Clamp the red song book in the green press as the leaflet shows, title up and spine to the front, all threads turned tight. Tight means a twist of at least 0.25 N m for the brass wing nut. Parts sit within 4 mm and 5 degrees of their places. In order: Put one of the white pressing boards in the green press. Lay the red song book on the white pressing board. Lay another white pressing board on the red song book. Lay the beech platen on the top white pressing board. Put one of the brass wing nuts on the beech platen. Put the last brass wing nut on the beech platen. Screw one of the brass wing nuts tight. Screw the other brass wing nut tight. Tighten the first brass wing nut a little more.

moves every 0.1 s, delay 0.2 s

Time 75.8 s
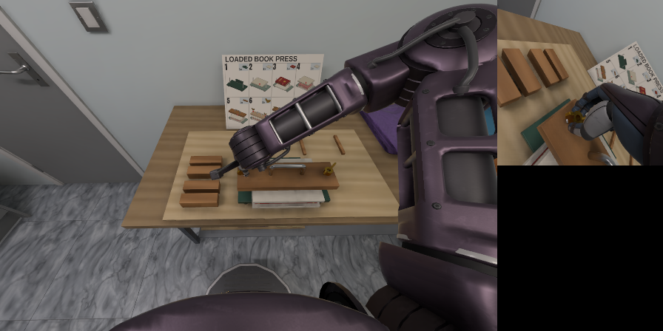C553 R497599321514599498469506595015t513523604i521551605m505552605r491536547l482535543e558522306

hold
hold
Rt501514496i498492498m500495498
R499501499t500505499i499497499m500498499
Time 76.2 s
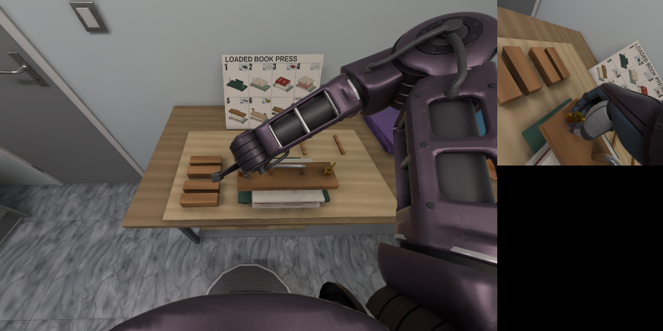C553 R496601321514599499469506595017t513522604i521551605m505552605r491536547l482535543e558523307

R499500499t500499500i500501500m500501500
Rt500497500i500503500m500503500
Rt500495500i500505500m500505500
Rt500486500i500517500m500516500r500500503l500500502
R499499499t500490500i499516499m500514500r500499503l500499503
Rt500494500i499510500m500509500r500499506l501498505
Ri499502500r500500504l500499503
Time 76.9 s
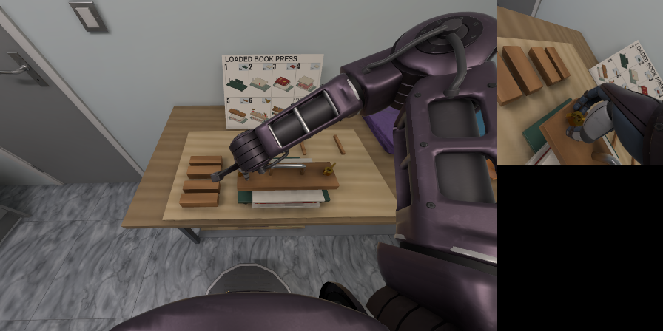C553 R497601320514599498469506595042t513511605i521566606m505566605r491535549l482534544e557523306

Rt500501500r500500503l500500503
R500496499r500500502l500500501
R500491499l500500501
R499485500500497500500l501500501
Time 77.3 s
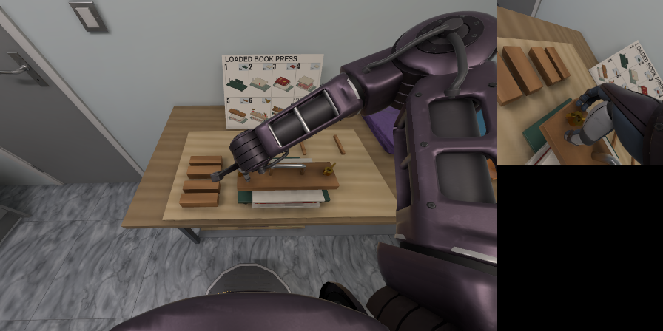C553 R497601320514599498469506595045t513511605i520568606m505568605r492535553l482533548e557523306

R499482502500494501500r500500501
R499484503500490502500
R500489505500486503500l500500501
R500494505499483504500r500499501
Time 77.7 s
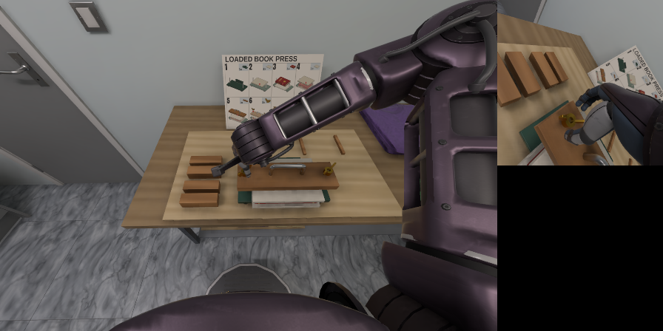C553 R497594321513599499462506592044t513511605i520568606m505568605r492534555l482533549e562520304

R500496506499482505500e522503492
R499497506499482505500
R499496506499482504500
R499496506499482504500
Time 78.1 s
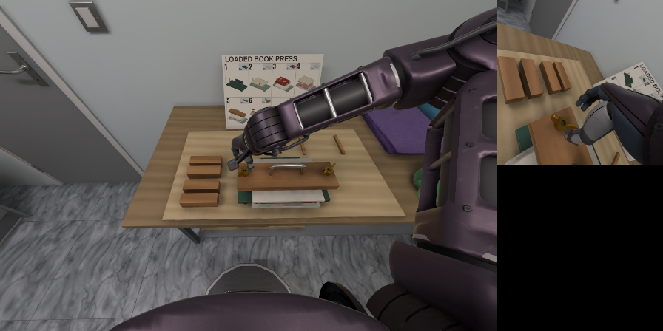C553 R497593323508600500444504582044t513511605i520568606m505568605r492534556l482533550e568520302

R500496506500483504500
R500497504500485504500
R500497503500490503500
R499498501500494502500
